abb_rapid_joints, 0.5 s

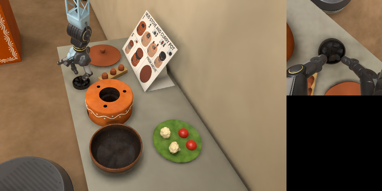R joints 13 62 9 116 -14 4 -85, 579 -1 77, 0 13 -99, -2 99 13, 36, tips 0 -31 176, 30 125 157, 0 29 178, -30 125 157. Torso joints 747. Base. Camera -23 -756 923, 60 34 -73, 58 -81 9
MoveAbsJ [12.7,61.8,9.5,116.3,-14.2,3.7,-84.9], vmax, fine, tool0;
g_MoveTo 36.3;
Set_thumb [0.0,-31.1,175.8];
Set_index [30.3,125.0,156.6];
Set_middle [0.0,28.5,177.9];
Set_ring [-30.3,125.0,156.6];
Set_torso [747.0];
Set_base [0.0,0.0,0.0];

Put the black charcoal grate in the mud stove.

MoveAbsJ [12.4,63.5,9.0,115.4,-14.4,2.6,-84.8], vmax, fine, tool0;
g_MoveTo 11.3;
Set_thumb [0.0,-16.6,175.8];
Set_index [30.3,124.7,156.7];
Set_middle [0.0,13.8,177.9];
Set_ring [-30.3,124.7,156.7];
Set_base [0.1,0.0,0.0];
